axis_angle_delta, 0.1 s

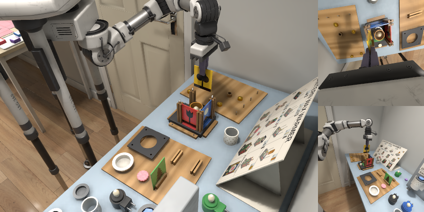R 669 -94 236, -1 0 -100, -51 -86 0, 2. Base. Camera 648 -860 754, -15 73 -66, 99 13 -8

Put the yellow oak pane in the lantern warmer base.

position: 0.0 0.0 -0.9; rotation: 0.31 0.44 -0.85 0.2; gripper: 0.0
base: 0.0 0.0 0.0
